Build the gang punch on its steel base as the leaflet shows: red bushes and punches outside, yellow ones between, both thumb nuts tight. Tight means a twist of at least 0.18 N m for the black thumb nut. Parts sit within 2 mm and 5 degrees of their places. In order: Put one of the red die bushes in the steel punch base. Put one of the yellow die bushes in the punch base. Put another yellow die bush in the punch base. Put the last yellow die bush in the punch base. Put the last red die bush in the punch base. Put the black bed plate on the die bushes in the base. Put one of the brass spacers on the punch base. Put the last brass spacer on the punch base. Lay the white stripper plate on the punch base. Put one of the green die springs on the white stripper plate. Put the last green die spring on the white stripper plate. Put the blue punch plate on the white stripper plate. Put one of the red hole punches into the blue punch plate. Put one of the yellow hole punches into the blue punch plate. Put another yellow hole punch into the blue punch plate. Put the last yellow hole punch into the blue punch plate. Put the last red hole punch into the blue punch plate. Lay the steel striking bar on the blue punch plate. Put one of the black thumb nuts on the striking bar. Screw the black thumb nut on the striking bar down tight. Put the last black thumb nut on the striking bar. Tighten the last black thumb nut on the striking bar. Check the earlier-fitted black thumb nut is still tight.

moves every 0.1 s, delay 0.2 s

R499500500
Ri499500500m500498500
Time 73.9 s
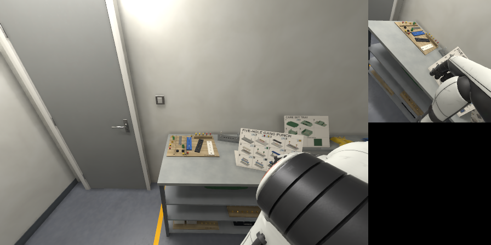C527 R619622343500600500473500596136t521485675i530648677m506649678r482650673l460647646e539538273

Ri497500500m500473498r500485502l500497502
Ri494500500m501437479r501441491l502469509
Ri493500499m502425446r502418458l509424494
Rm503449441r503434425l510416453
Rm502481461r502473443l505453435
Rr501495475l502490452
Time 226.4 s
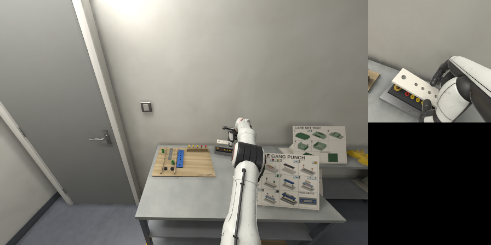C528 R597663466494600500524502597024t523535655i524597656m509564589r485561580l469559572e558581338

R499499499
hold
hold
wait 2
R499501499501500501500
R499503498
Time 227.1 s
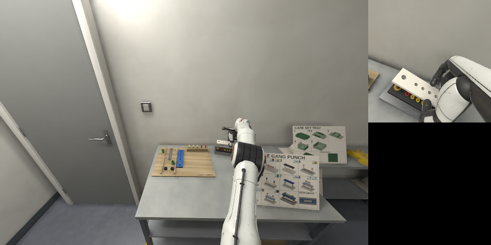C528 R597663466495600500524501597024t523535655i524597656m509564589r485561580l469559572e558581338

R500504498
R499501499
R499501499
R499500500
R499500499
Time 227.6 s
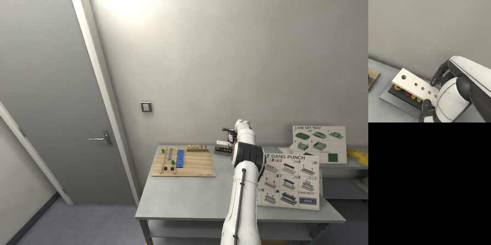C528 R597665466494600501524501597024t523535655i524597656m509564589r485561580l469559572e558581338

R498500498
R499500497
hold
R500501499
R501500499
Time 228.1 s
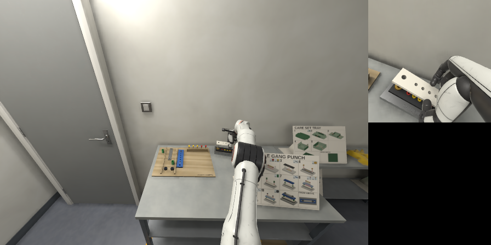C528 R597666466494600501524501597024t523535655i524597656m509564589r485561580l469559572e558581338

R500500500
hold
R498500499
R499500498
hold
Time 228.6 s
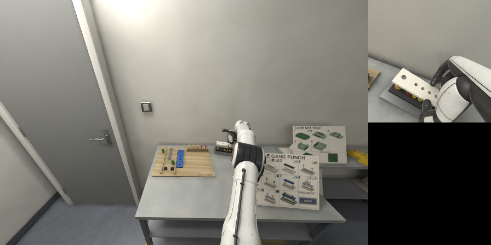C528 R597667466494600501524501597024t523535655i524597656m509564589r485561580l469559572e559582338

hold
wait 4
R499497498
hold
R500498499
hold
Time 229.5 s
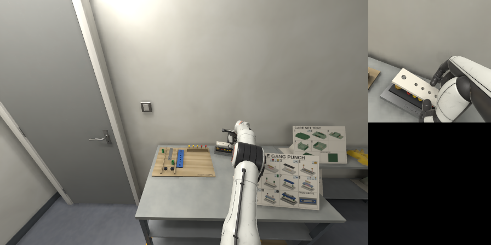C528 R597667466494600501524501597024t523535655i524597657m509564589r485561580l469559572e558581338

R499499499
R499503499
R499509499501500499500
R500512499
R499511499
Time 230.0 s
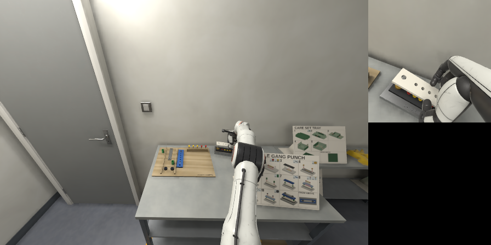C528 R597668466494600501524500597024t523535655i524597657m509564589r485561580l469559572e559581338

R499510499
R499511499
R500511499
R500510498
R500507498
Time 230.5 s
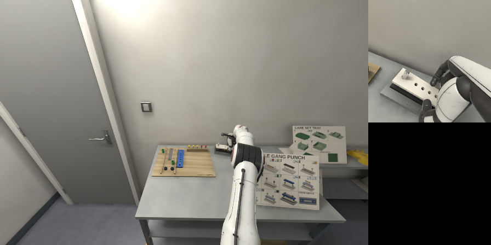C528 R597676466495600501524500597024t523535655i524597657m509564589r485561580l469559572e559583339

R499504499
hold
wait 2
R499499499t501511496i501490496
Rt501500500i500499500
Rt500499500i500501500
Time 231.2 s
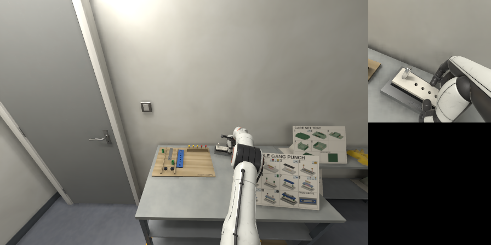C528 R597679466495600502524500597024t523535655i524597657m509564589r485561580l469559572e559585340

Rt500498500i500502500
Rt500498500i500502500
Rt499497501i499503500
Rt497496504i498506505m500499506r500500504l501498503
Rt499498503i499504504m500498510r500499506l501496505
Rt500499502m500498510r501495507l500499506
Rm500500508r500498507l500499504
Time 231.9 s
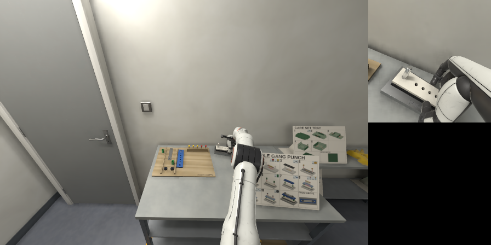C528 R597679466495600502524500597032t522530657i523602658m509563591r485561581l469558573e559585340

Rm500500506r500501505
Rr500501505l501500502
Rm500500502l501500502
Rt500501500l501500502
Rr500499501l500500503
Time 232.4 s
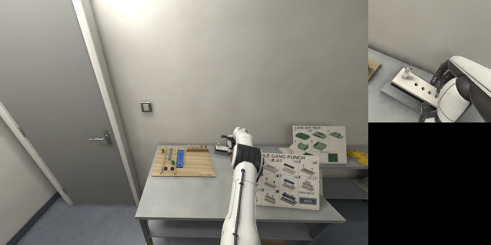C528 R597679466495600502524500597033t522529659i522604661m509561604r486558591l469556580e559585340

R500496499
R500491499
R499481498l501500501
R499470498
R493464496
R482464493
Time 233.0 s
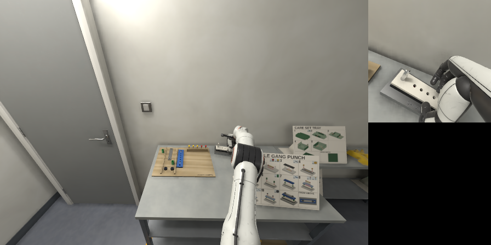C528 R597675466495600502524499597032t522530659i522604661m509561605r486557594l469556584e559583339

R468472490
R457484487499499500500
R452492485
R451496484499499501500
R450496484
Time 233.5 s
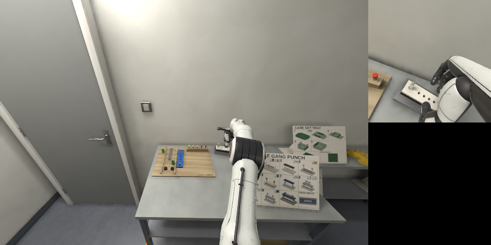C528 R585660462495600502524499597032t522530659i522604661m509561605r486557594l470556584e552570332

R449497484
R450498484499499500500
R450499484499498501500
R451499485
R451499485
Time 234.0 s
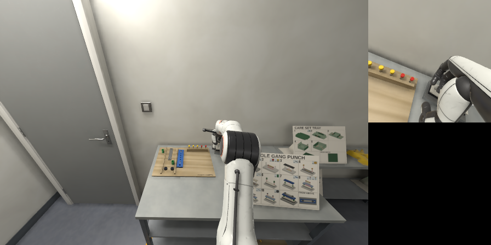C528 R558659454494600502523499597032t522530659i522604661m509561605r486557594l470556584e540558324

R451499484
R451499484500499501500
R451499485
R451500484499499501500
R452500485
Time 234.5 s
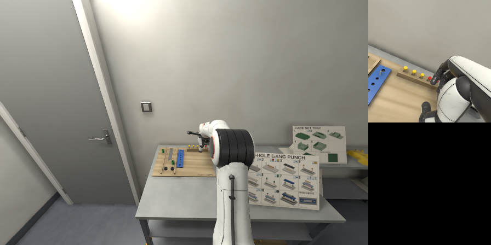C528 R530658446493600502522499598032t522530659i522604661m509561605r486557594l470556584e530552316

R452501485
R450501484500498501500
R451502484
R452503485
R451506485
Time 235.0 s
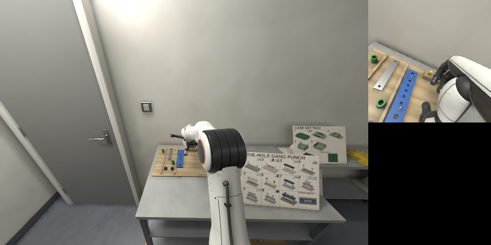C528 R503659438493600502520499598032t522530659i522604661m509561605r486557594l470556584e522549311

R460515487499499501500
R473528491
R486534495
R495531497
R500519498
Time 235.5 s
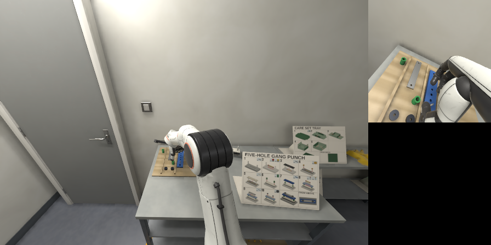C527 R480666432492600502519500598032t522530659i522604661m509561605r486557594l470556584e514551312

R502507499
hold
hold
hold
hold
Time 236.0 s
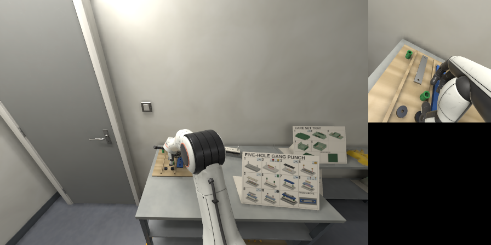C528 R479676431492600501519500598032t522530659i522604661m509561605r486557594l470556584e512554316

hold
R502499500
hold
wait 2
R501505499t501505496i501495496
R501510499
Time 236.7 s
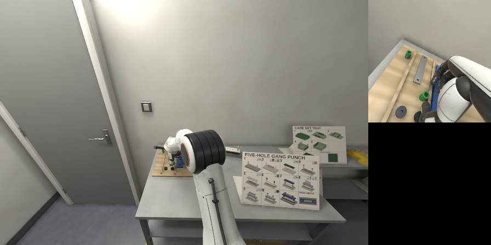C528 R479676431492600501519500598032t522530659i522604661m509561605r486557594l470556584e512554316

R501512500i501496497
R501510500i501497499
R501507499i501495499
R501505499t500501499i500496500
R501504499t501504499
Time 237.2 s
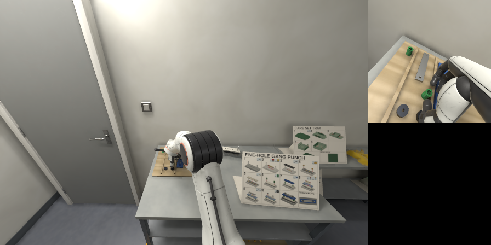C528 R479681431492600501519500598024t523534655i524598656m509561605r486557594l470556584e511556318

R501504499i500499500
Rt501507499i501495498m500500497r500501497l500500497
Rt500499500i500499500m500501500r499500500l500499500
R500499500t500502499i500496499m500500499r500500499l500500499
Rt500499501i500502501m500500502r500500502l500500502
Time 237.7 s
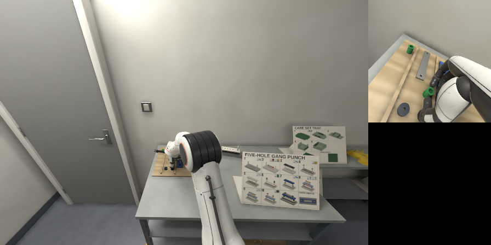C528 R479683431492600501519500598015t524540654i525592655m509562603r486558592l470556583e511556319

hold
R501499499t500499501r500500501
Rt500503500i500497500
Rt500506500i500495500l501500500
Ri500495500
